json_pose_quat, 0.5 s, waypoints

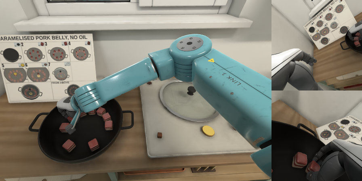R 596 66 29, 17 13 -98, 79 58 21, 27, tips 16 25 125, 21 67 126, 4 67 125. L 410 330 264, 0 0 -100, -100 0 0, 96, tips 15 12 123, 21 -106 124, 4 -106 125. Base. Head -26 42. Camera 218 -36 437, 67 -32 -66, -43 -90 0
{"right": {"position": [0.596, 0.066, 0.029], "rotation": [0.046, 0.450, 0.887, 0.094], "gripper": 0.027, "thumb": [0.016, 0.025, 0.125], "index": [0.021, 0.067, 0.126], "middle": [0.004, 0.067, 0.125]}, "left": {"position": [0.410, 0.330, 0.264], "rotation": [0.001, -0.707, 0.707, 0.002], "gripper": 0.096, "thumb": [0.015, 0.012, 0.123], "index": [0.021, -0.106, 0.124], "middle": [0.004, -0.106, 0.125]}, "base": [0.000, 0.000, 0.000], "head": [-0.447, 0.725]}

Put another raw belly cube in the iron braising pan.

{"right": {"position": [0.592, 0.042, 0.089], "gripper": 0.037, "thumb": [0.016, 0.021, 0.125], "index": [0.021, 0.073, 0.126], "middle": [0.004, 0.072, 0.125]}, "left": {"rotation": [0.000, -0.707, 0.707, 0.000]}, "head": [-0.444, 0.726]}
